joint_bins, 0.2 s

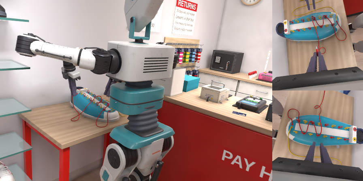R joints 100 42 -117 104 98 -49 -40, 477 -121 889, 11 33 -94, 98 10 16, 20. L joints 103 52 -110 118 90 -60 -21, 443 156 939, 17 -25 -95, -98 -10 -15, 7. Torso joints 382. Base. Camera -769 788 1357, 70 -67 -26, -67 -74 10

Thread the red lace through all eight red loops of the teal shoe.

127 112 132 120 129 128 137 41 118 99 123 109 119 141 141 1 128 128 128 128
